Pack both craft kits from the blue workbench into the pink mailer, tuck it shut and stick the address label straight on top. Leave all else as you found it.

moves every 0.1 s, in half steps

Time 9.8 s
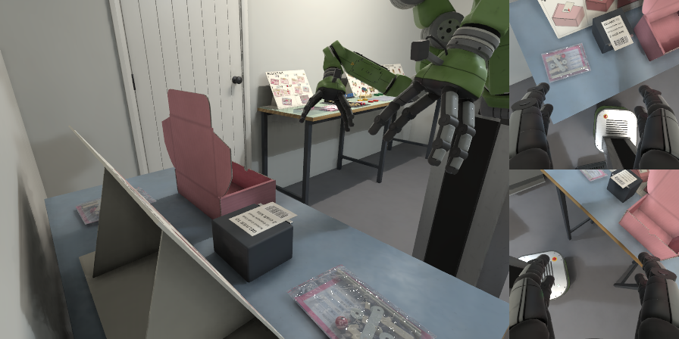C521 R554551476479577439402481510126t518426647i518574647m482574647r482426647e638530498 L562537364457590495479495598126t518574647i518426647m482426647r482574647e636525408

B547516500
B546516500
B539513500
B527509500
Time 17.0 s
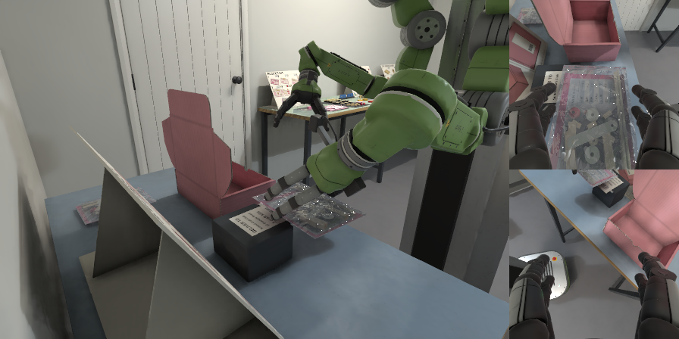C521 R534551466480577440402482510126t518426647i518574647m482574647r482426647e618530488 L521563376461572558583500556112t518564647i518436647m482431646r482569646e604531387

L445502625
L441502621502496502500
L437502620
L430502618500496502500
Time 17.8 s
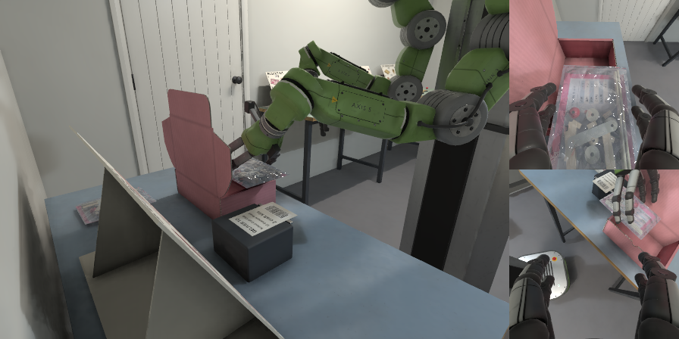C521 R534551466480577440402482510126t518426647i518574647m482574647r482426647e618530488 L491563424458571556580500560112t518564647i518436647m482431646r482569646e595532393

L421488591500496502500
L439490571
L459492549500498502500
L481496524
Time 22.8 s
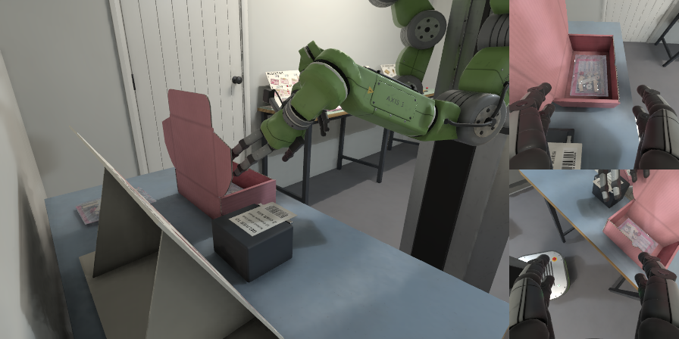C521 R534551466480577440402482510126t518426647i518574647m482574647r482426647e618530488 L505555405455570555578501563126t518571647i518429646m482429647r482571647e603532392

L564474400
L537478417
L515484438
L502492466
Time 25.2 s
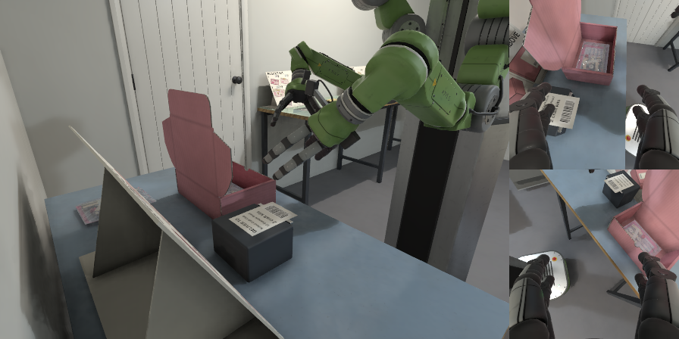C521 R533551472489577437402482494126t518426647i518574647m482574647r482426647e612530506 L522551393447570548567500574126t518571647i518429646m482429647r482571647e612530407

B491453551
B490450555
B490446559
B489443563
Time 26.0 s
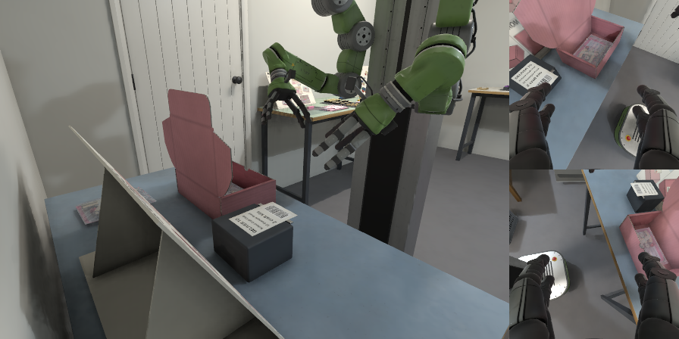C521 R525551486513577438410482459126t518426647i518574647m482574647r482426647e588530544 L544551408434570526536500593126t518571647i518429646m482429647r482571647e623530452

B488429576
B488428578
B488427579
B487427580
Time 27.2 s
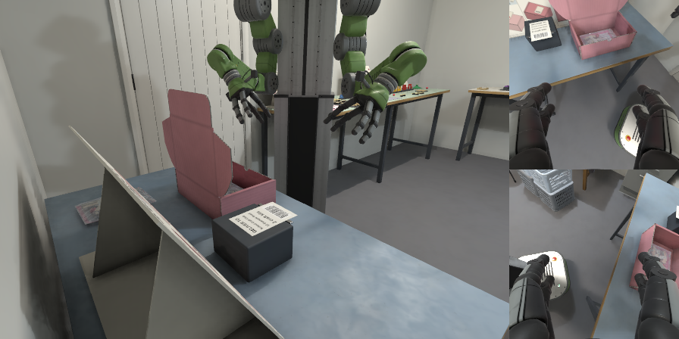C521 R499551500549577460457482412126t518426647i518574647m482574647r482426647e511530585 L563551452432570478469500595126t518571647i518429646m482429647r482571647e597530536

B488434572
B489437569
B489440566
B489443562
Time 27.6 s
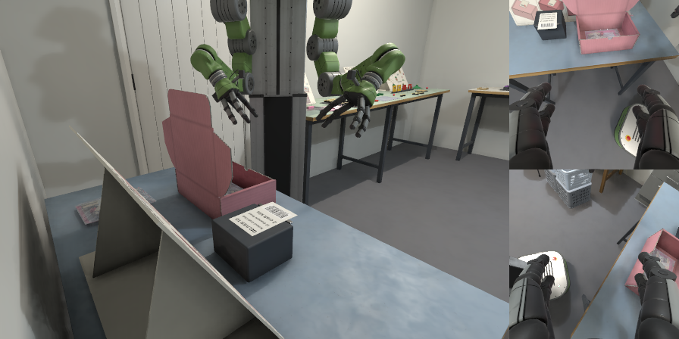C521 R490551501557577470475482405126t518426647i518574647m482574647r482426647e485530587 L563551466438570465451500587126t518571647i518429646m482429647r482571647e579530555

B490446558
B491450555
B491454551
B492458546
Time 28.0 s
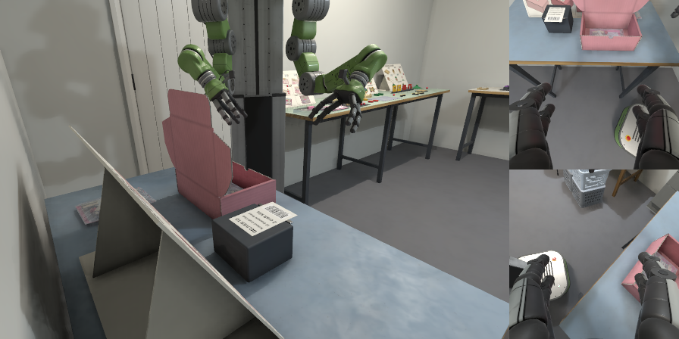C521 R483551500560577479490482402126t518426647i518574647m482574647r482426647e464530584 L560551477444571456438500578126t518571647i518429646m482429647r482571647e562530568

B492462541
B493467537
B494472531
B495476526
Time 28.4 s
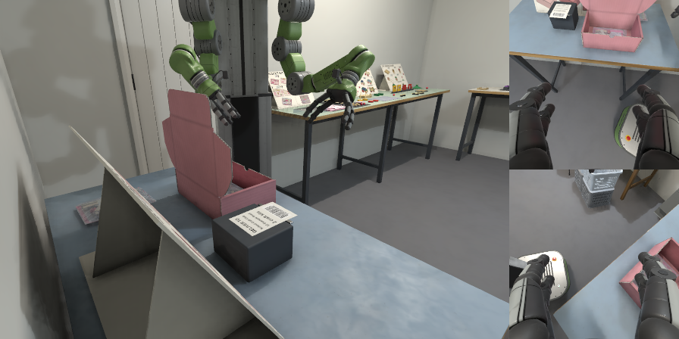C521 R479551499562577486500482402126t518426647i518574647m482574647r482426647e451530580 L558551484449571451430500572126t518571647i518429646m482429647r482571647e550530575

B496481521
B497486515
B498491509
B499496504
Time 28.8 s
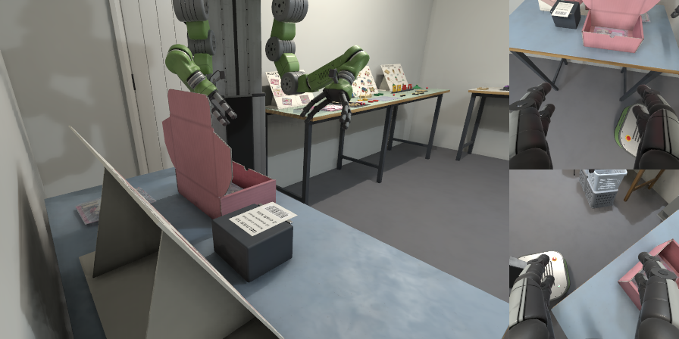C521 R477551498563577488504482402126t518426647i518574647m482574647r482426647e445530578 L557551486451571449428500569126t518571647i518429646m482429647r482571647e544530578

hold
hold
R477504490502508500500
R447512476504518500500
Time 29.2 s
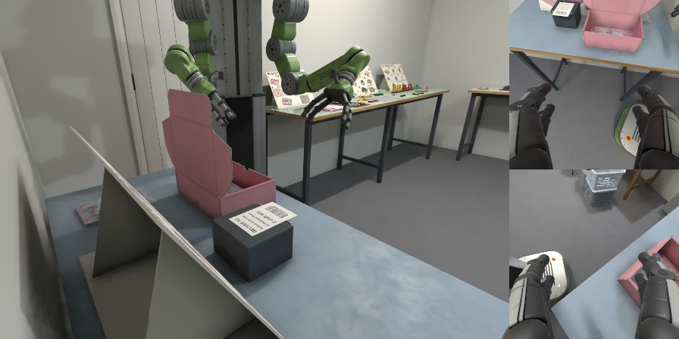C521 R475552497562577487500483401126t518426647i518574647m482574647r482426647e445530577 L557551486451570449428500569126t518571647i518429646m482429647r482571647e544530578

R415518463506528499500
R395522457508536501500
R381524459510544501500
R376524467512548501500
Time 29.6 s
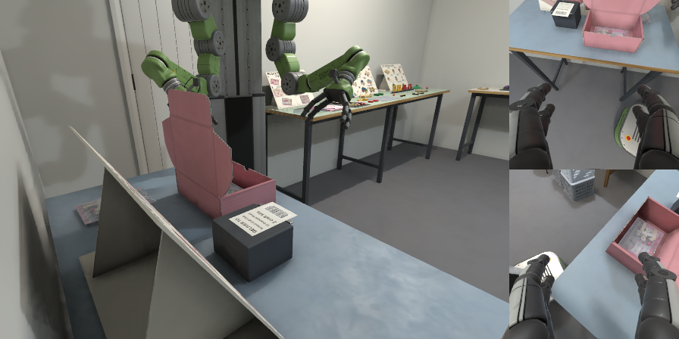C521 R453557488558578476474489404126t518426647i518574647m482574647r482426647e449530571 L557551486451570449428500569126t518571647i518429646m482429647r482571647e544530578

R371522476512552501500
R371522480512556503500e494512464 Le500498500
R377522475514560502500
R384522466514564502500
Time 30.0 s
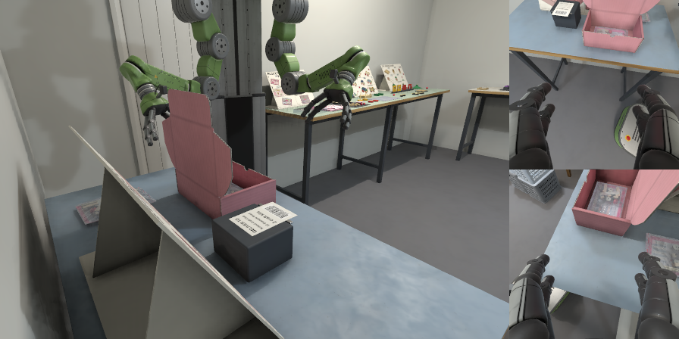C521 R427561482546581463438499421126t518426647i518574647m482574647r482426647e447531563 L557551486451570449428500569126t518571647i518429646m482429647r482571647e544530578

R396520455514564502500
R412518447514564502500
R427516440514564502500
R437516437514564502500
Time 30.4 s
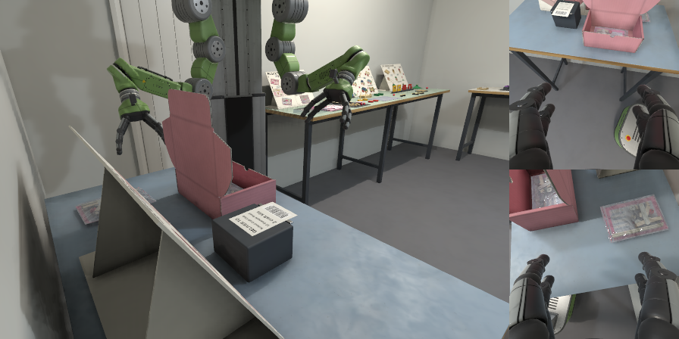C521 R409566470527585456410506456126t518426647i518574647m482574647r482426647e441533555 L557551486451571449428500569126t518571647i518429646m482429647r482571647e544530578

R448514431514564502500
R458512428514564502500
R471510423512564503500
R483510419512564503500
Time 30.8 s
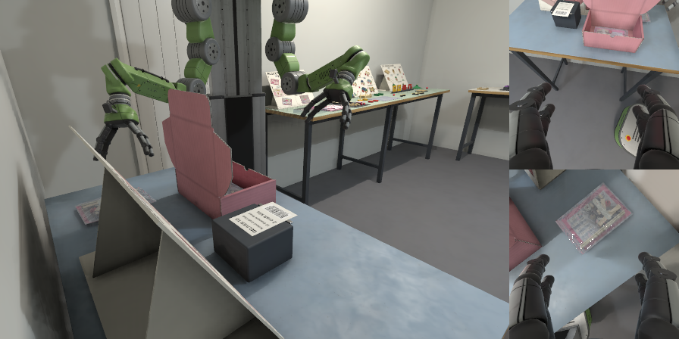C521 R400569455507590458400508500126t518426647i518574647m482574647r482426647e436532547 L557551486451571449428500569126t518571647i518429646m482429647r482571647e544530578

R497508416512564501500
R507506413514564500500
R512506410514564500500
R514506408512564503500
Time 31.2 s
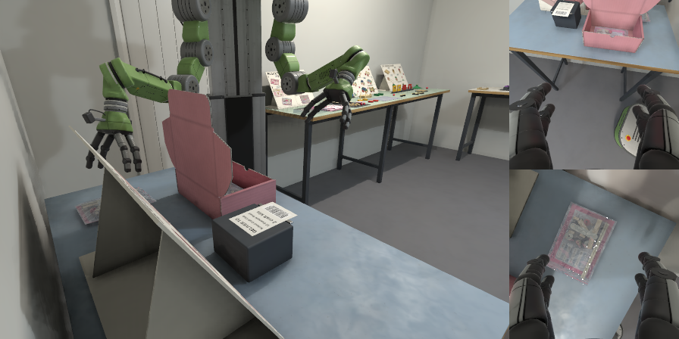C521 R401571437490595469411506545126t518426647i518574647m482574647r482426647e432528531 L557551486451571449427500569126t518571647i518429646m482429647r482571647e544530578

R514508412512560501500
R513506420512554501500
R511502438508542501500
R510498459504530502500
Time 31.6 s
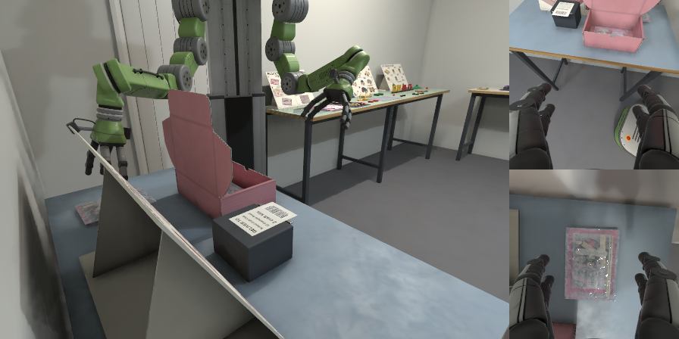C521 R402573422481597482432500573126t518426647i518574647m482574647r482426647e432518511 L557551486451571449428500569126t518571647i518429646m482429647r482571647e543530578

R506498481e501490470 Le502498498
R504496496500506500500
R502498502
hold
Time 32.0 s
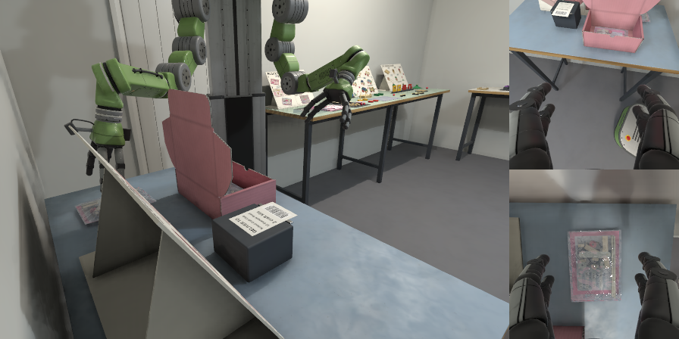C521 R403573421480597483435500576126t518426647i518574647m482574647r482426647e432517507 L557551486451571449428500569126t518571647i518429646m482429647r482571647e543529578

R500502502e500490500 Le500490500
R498520500
R496542500498498500500
R498560504
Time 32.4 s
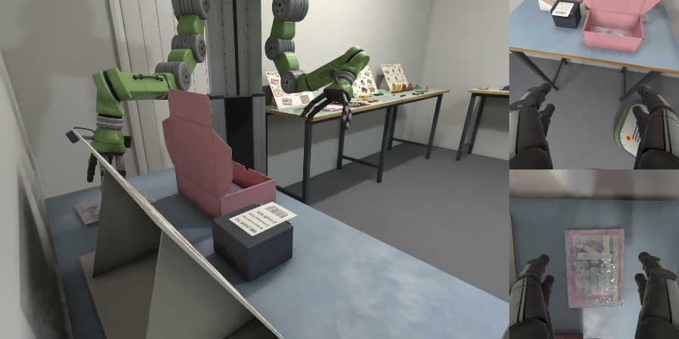C521 R402579421481597483435500576126t518426647i518574647m482574647r482426647e431516507 L557551486451570449428500569126t518571647i518429646m482429647r482571647e543528578

R498560502
R498552502
R498538502
R500520504
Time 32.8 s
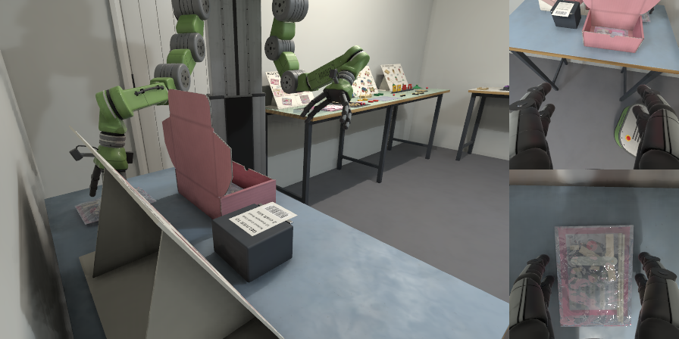C521 R402590421481597483435500576126t518426647i518574647m482574647r482426647e431517506 L557551486451571449428500569126t518571647i518429646m482429647r482571647e543528578

hold
hold
hold
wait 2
R502496502
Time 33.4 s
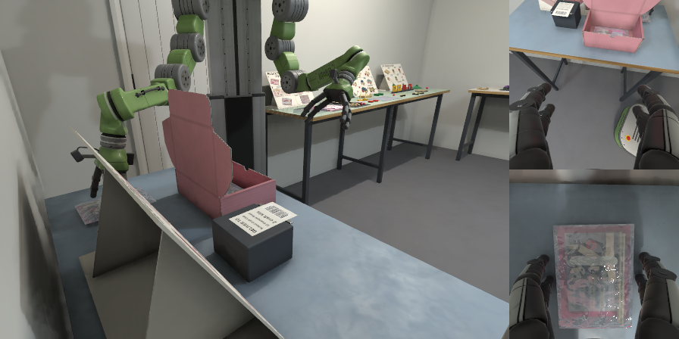C521 R402590421480597483435500576126t518426647i518574647m482574647r482426647e431518507 L557551486451571449428500569126t518571647i518429646m482429647r482571647e543528578

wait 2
R500498504
hold
Rt500503500i500497500m500497500r500503500
Rm500495501r500505501
Rm500495501r500505501
Rm500494501r500506501
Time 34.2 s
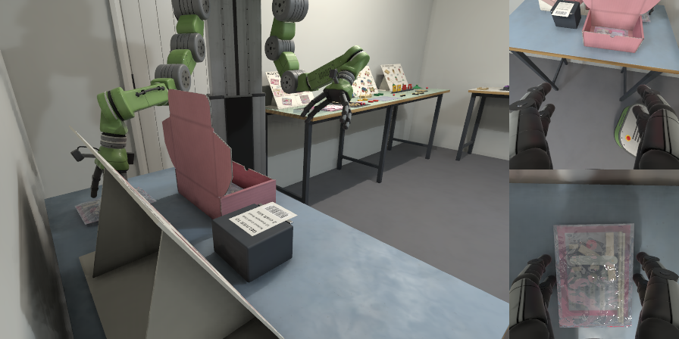C521 R402589421480597483435500576125t518429647i518571647m482569647r482431647e431518507 L557551486451571449428500569126t518571647i518429646m482429647r482571647e543528578

Rm500494501r500506501
Rm500494501r500507501
Rr500509501
Rr500509502
Rm500493502
Rr500507502
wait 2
R500474502
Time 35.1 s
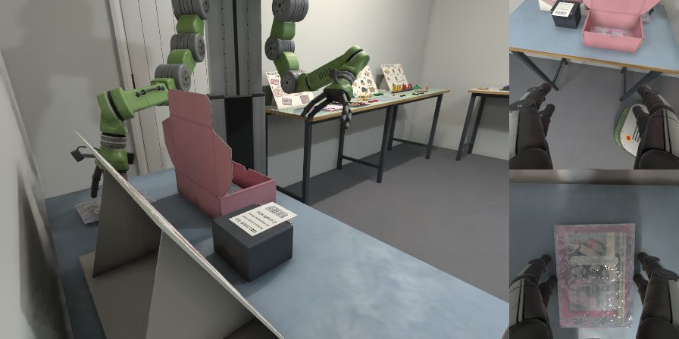C521 R402589421480596483435500576125t518429647i518571647m482570646r482432647e431518507 L557551486451571449428500569126t518571647i518429646m482429647r482571647e543528578

R501448506500498500500
R502428520500486500500
R504422538500472500500
R505418560500458500500
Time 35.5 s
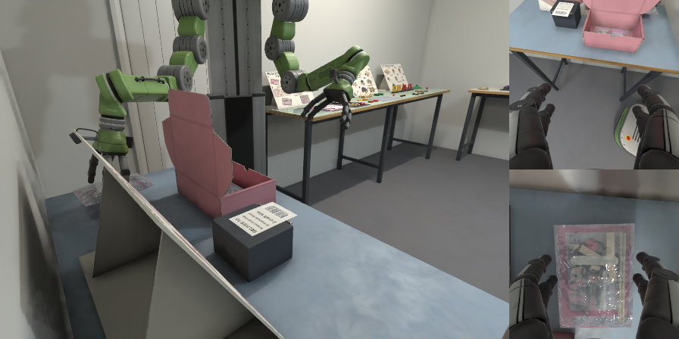C521 R403577424482596480428501569126t518429647i518571647m482570646r482432647e432519512 L557551486451571449428500569126t518571647i518429646m482429647r482571647e543528578

R504420576502444500500
R505430582502438500500
R503442578502436500500
R502458574502436500500e499512550
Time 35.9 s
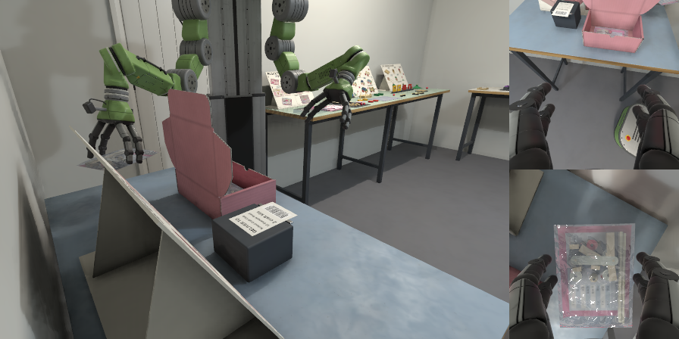C521 R404562440491596474406500534126t518429647i518571647m482570646r482432647e433523527 L557551486451570449428500569126t518571647i518429646m482429647r482571647e543528578

R502470572502436500500e499512546
R501484568502436500500e501510542
R501494566502436500500e500506538
R505502562502436500500e502506532
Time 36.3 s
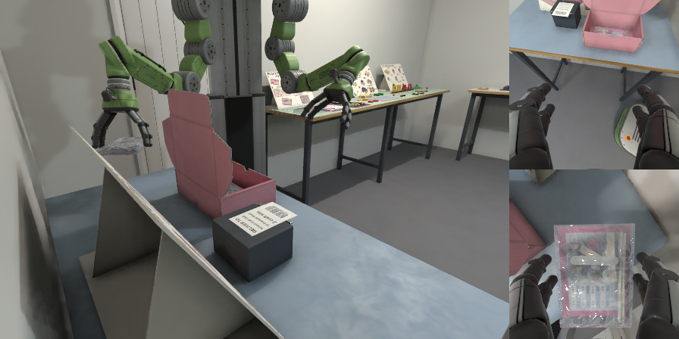C521 R404558454503596473401500489126t518429647i518571647m482570646r482432647e433525536 L557551486451570449428500569126t518571647i518429646m482429647r482571647e543528578

R507508560502436500500e503508530
R508516557502436500500e503508526
R512520553502436500500e505506524
R518522550502436500500e506506521
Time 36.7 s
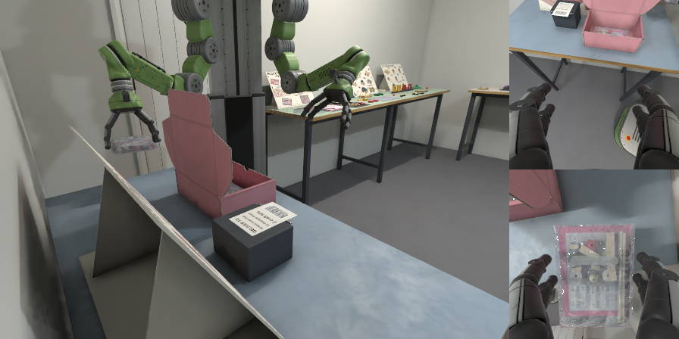C521 R406561465514596477416499446126t518429647i518571647m482570646r482432647e434527542 L557551486451570449428500569126t518571647i518429646m482429647r482571647e543528578

R523522548502436500500e508506519
R533522545502436500500e510506521
R543520542502438500500e514504521
R562516537502438500500
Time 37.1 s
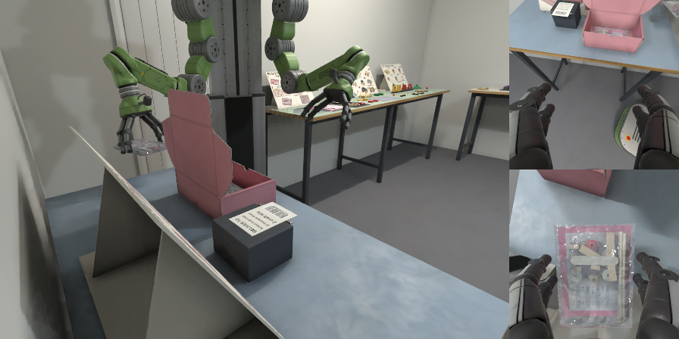C521 R413566475522597486448500414126t518429647i518571647m482570646r482432647e437528547 L557551486451571449428500569126t518571647i518429646m482429647r482571647e543528578

R582512533502440500500e523494528
R605504519500450500500
R623496505500466500500
R629490486
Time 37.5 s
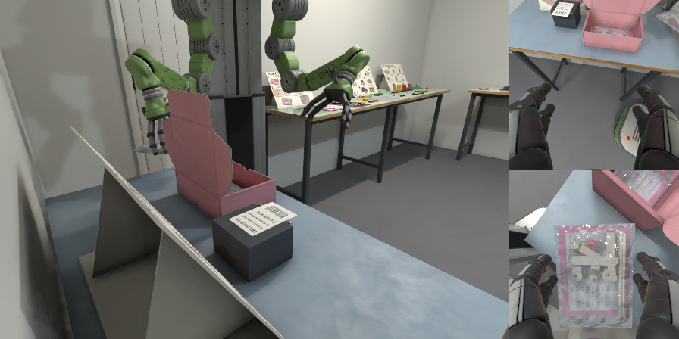C521 R430567479524597494480499402126t518429647i518571647m482570646r482432647e441527553 L557551486451571449428500569126t518571647i518429646m482429647r482571647e543527578

R627484470502504498500
R622482456500520496500
R616480443500530496500
R609480430500540498500
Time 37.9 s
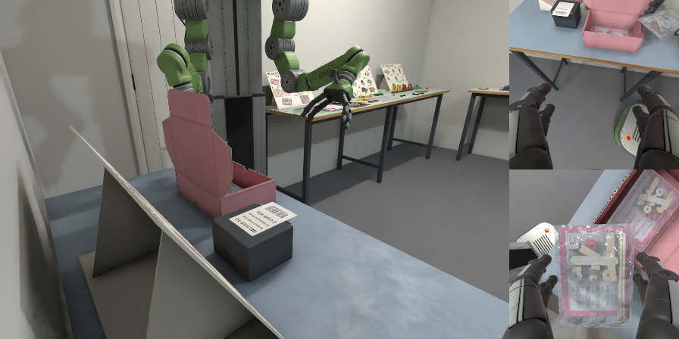C521 R459564470524597494473500404126t518429647i518571647m482570646r482432647e443526548 L557551486451571449428500569126t518571647i518429646m482429647r482571647e543527578

R602484418498548498500
R588488404498552498500
R573492393498554498500
R552498388496552498500
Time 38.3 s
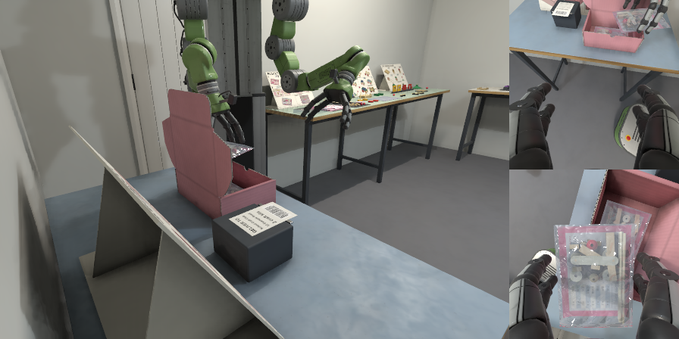C521 R478562451520597487442501419126t518429647i518571647m482570646r482432647e449522532 L557551486451571449427500569126t518571647i518429646m482429647r482571647e543527578

R532504392496548498500
R516504412496538498500
R507502439496526498500
R501500470
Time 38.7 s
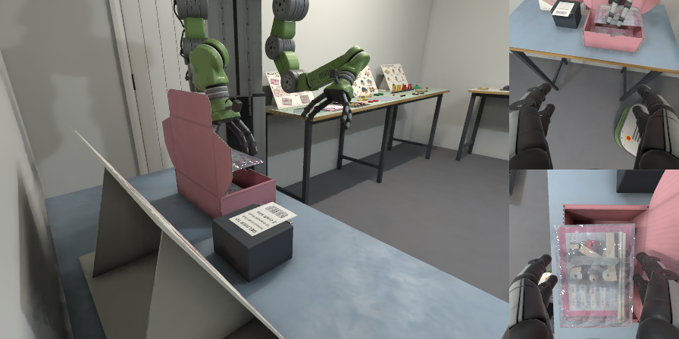C521 R483564433516597482423500436126t518429647i518571647m482570646r482432647e453518518 L557551486451571449427500569126t518571647i518429646m482429647r482571647e543527578

R499496490
hold
hold
hold
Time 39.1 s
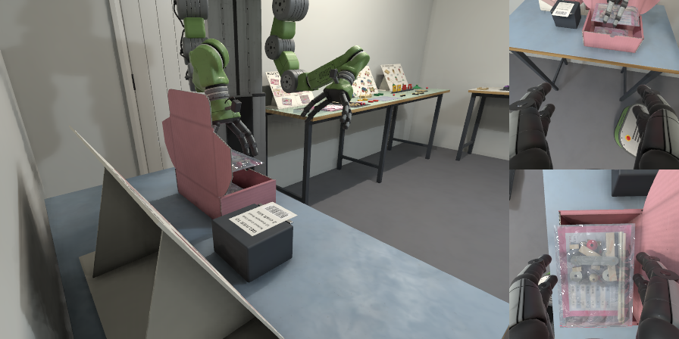C521 R483563431516597480422500438126t518429647i518571647m482570646r482432647e453518517 L557551486451570449427500569126t518571647i518429646m482429647r482571647e543527578

hold
R498500500
R496500500
hold
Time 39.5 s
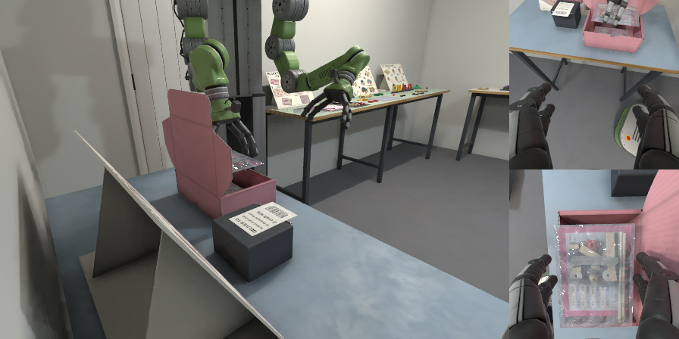C521 R483564431516597480422500438126t518429647i518571647m482570646r482432647e453518517 L557551486451570449428500569126t518571647i518429646m482429647r482571647e543527578

hold
hold
R494518497 Lt500494500i500506501m500505500r500495500
R487536491 Lt500489500i500512501m500511500r500490500
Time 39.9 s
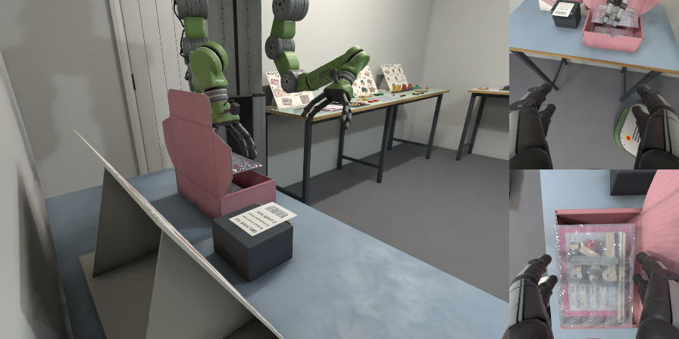C521 R482567431516597480422500438126t518429647i518571647m482570646r482432647e453518517 L557551486451570449428500569120t518568647i518431647m482432647r482569647e543527578

R485550492e496516498 Lt500489500i500512500m500511500r500489500
R489554495e496518500 Lt500492499i500511499m500511499r500490499
R494556501e498518502 Lt500494499i500510499m500511499r500490499e502504498
R496548500 Lt500495500i500511500m500511500r500489500
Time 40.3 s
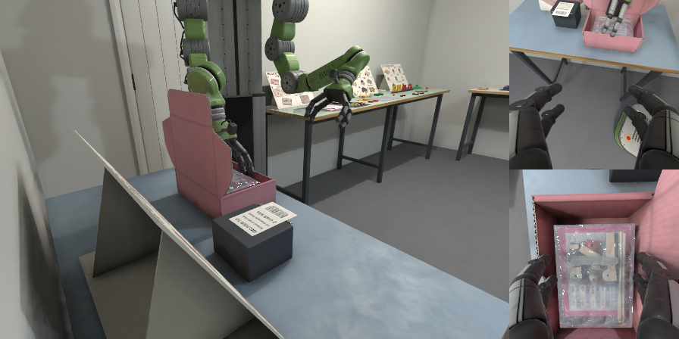C521 R480578429516597480422500438126t518429647i518571647m482570646r482432647e452521517 L557551486451571449428500569094t518557646i518446646m482446646r482555646e543528578

R498542502 Lt500495500i500513500m500512500r500488500
R498534502 Lt500493500i500513500m500513500r500488500
R500520502 Lt500492500i500512500m500512500r500488500
Lt500491500i500512500m500512500r500488500
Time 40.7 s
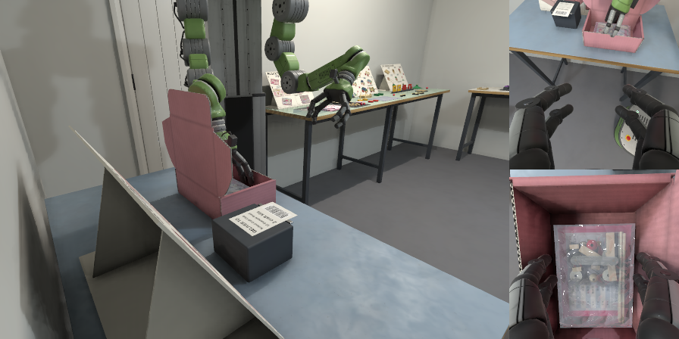C521 R480584429516597480422500438126t518429647i518571647m482570646r482432647e452522517 L557551486451570449428500569071t518548646i518461646m482460646r482541647e543528578

Lt500491500i500512500m500512500r500488500
Lt500491500i500512500m500512500r500488500
Lt500491500i500505500m500505500r500494500
Lt500488500i500505500m500505500r500495500
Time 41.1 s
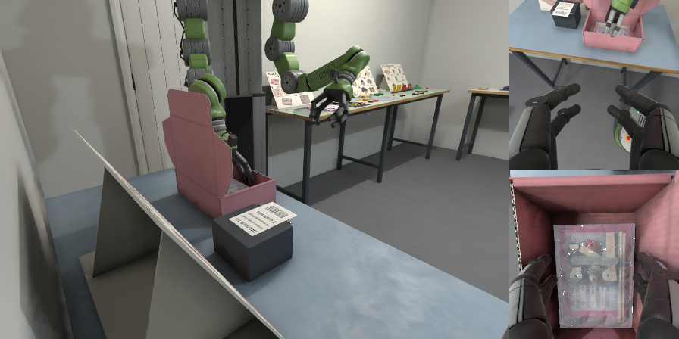C521 R480584429516597480422500438126t518429647i518571647m482570646r482432647e452523517 L557551486451570449428500569049t518537647i518472647m482472647r482529647e543528578

Lt500488500m500503500r500496500
R500498504 Lt500498500i500506499m500506499r500494499
Lt500489497i500520494m500520494r500479494
Lt500496500i500500501m500500501r500499500
